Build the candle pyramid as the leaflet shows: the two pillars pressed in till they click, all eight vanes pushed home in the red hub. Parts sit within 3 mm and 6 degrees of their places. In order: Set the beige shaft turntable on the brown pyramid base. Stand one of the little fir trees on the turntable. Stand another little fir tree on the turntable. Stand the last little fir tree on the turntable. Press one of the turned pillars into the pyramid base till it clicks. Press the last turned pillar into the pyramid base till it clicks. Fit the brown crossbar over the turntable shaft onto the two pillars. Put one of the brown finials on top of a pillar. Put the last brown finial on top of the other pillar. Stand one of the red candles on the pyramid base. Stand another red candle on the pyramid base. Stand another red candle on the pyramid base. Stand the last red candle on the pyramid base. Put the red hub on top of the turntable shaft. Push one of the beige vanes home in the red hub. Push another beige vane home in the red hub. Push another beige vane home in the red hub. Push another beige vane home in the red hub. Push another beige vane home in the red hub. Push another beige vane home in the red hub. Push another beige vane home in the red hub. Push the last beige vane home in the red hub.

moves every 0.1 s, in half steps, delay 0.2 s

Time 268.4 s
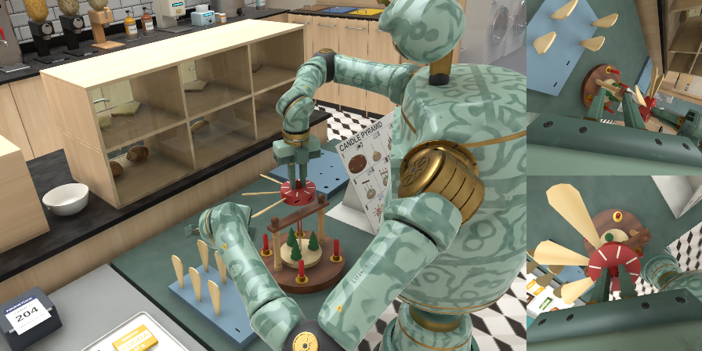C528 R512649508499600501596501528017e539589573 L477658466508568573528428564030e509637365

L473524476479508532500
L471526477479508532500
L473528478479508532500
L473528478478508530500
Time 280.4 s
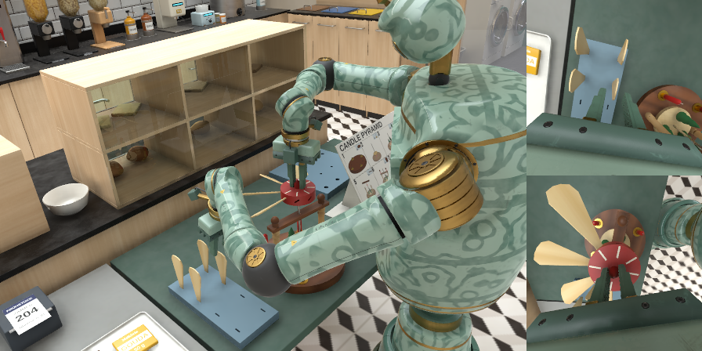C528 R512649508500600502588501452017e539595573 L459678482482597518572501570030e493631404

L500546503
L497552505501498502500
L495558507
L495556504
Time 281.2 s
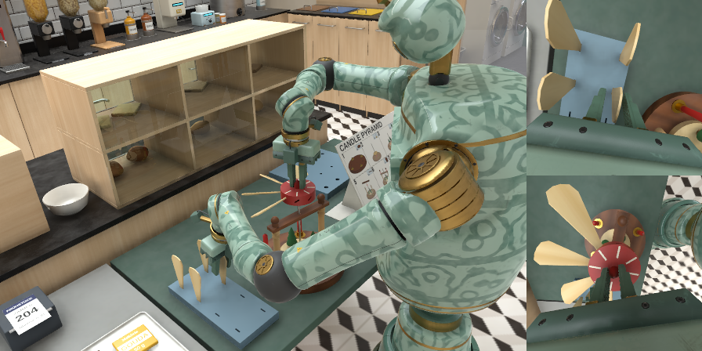C528 R512649508500600502588501452017e539595573 L458697484482597518571501570030e497638408

hold
hold
L500500500498500501470
hold
L501498502500500500500
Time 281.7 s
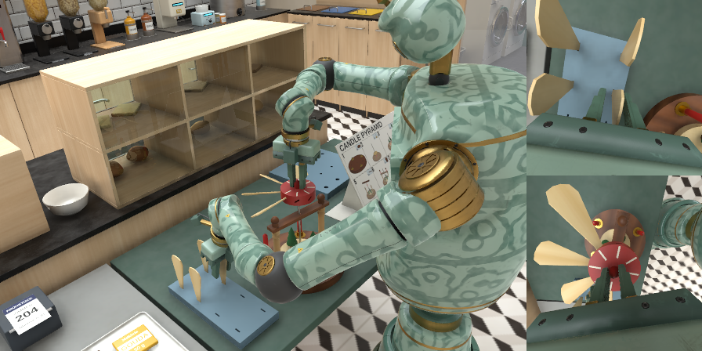C528 R512649508499600502588501452017e539595573 L458698484481597518571501570030e498639408

L502498499
hold
hold
hold
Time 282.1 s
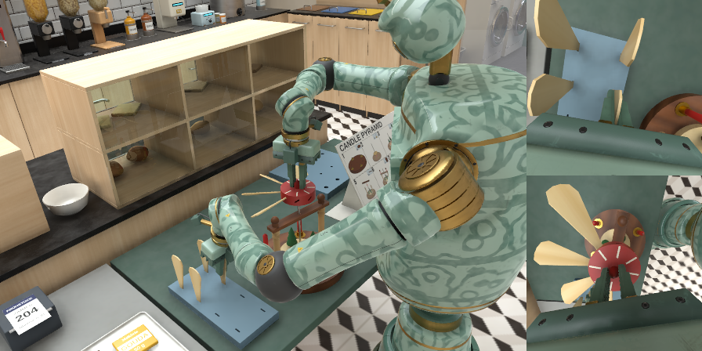C528 R512649508500600502588501452017e539595573 L458698484481597518571501570002e498639409

L500484500
L500468500
L500450500
L503442500
L504446502508496491500
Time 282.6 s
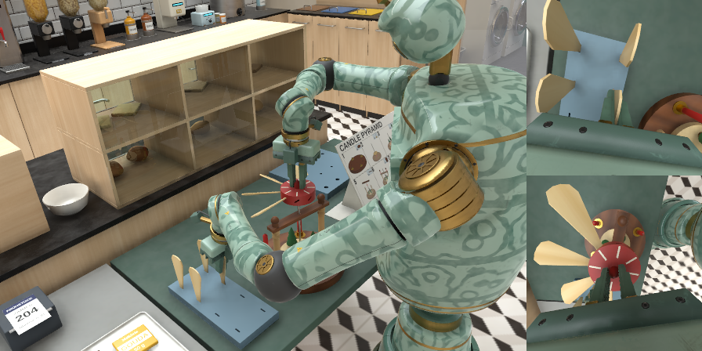C528 R512649508500600502588501452017e539595573 L458695484481597518571501570002e497638408

L507458502516492482500
L510464503522490477500
L511464504524490476500
L508476504516494482500
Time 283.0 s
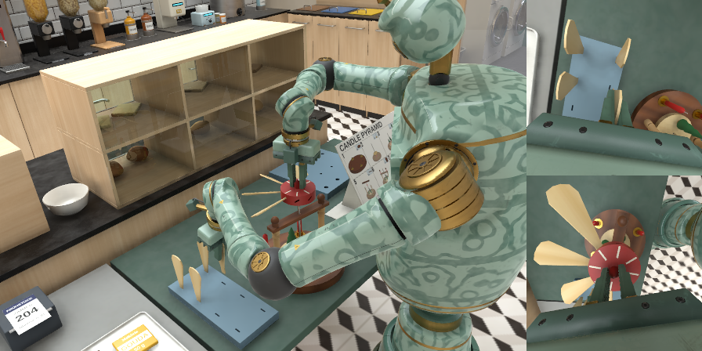C528 R512649508499600502588501452017e539595573 L459685485486596523569493572002e495634406

R500498500500502500500
R501500502500510500500
R503500500500518500500
R502498499500524500500
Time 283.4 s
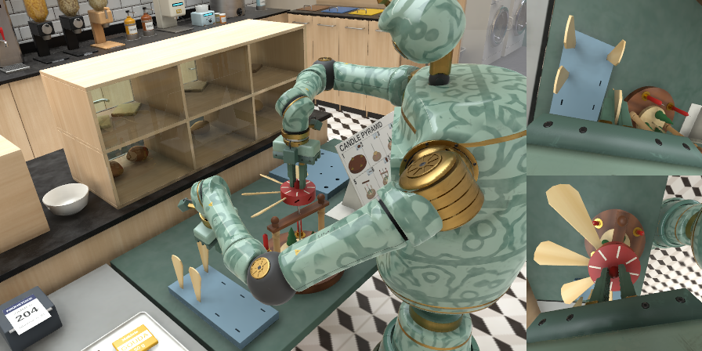C528 R512649508500600502587501451017e539595573 L460680485497594533564476573002e495634403

R502498499500526500500
R502498499500528500500
R502498499501528502500
R502498499501528502500
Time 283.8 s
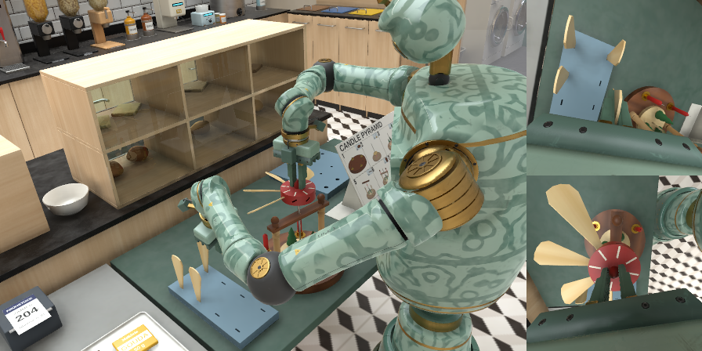C528 R512649508500600501579501438017e539597573 L460680485496594533564477573002e495634403

R502500499500528500500
R501500502500530500500
R501498502500530500500 L503496500502498499500
R502498499500528500500 L507482502508494488500
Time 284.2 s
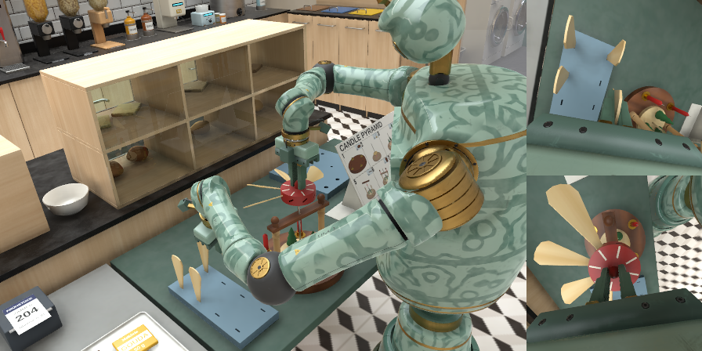C528 R513649508500600502564501423017e539598573 L460680485496594533564477573002e495634403

R502498499500528500500 L511468501518492478500
R502500499500528500500 L514460502522490473500
R502500499500526500500 L517460502522490470500
R502498499500524500500 L518460503521490468500
